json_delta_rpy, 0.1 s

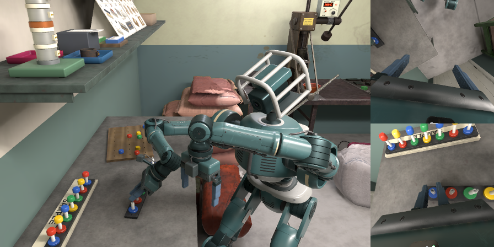R 535 -258 78, 54 -47 -70, -65 -76 1, 21. L 493 43 232, 0 0 -100, 0 100 0, 110. Base. Camera 1004 509 752, -64 -66 -40, -72 70 0

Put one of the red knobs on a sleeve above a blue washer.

{"right": {"position": {"x": -10.2, "y": -14.9, "z": 5.9}, "rotation": {"roll": 1.3, "pitch": 1.4, "yaw": -1.6}, "grip": 0.22}}
